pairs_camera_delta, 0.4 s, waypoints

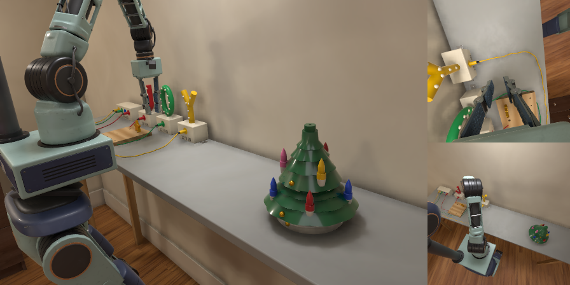R -231 -130 1336, 9 94 32, -76 27 -60, 30. Base. Camera 438, -8 -94 -32

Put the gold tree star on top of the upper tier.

position x=-91 y=-4 z=+130 rotation rx=+0.6 ry=+1.6 rz=+0.6 | base forward=+0 left=+0 turn_left=+0.0
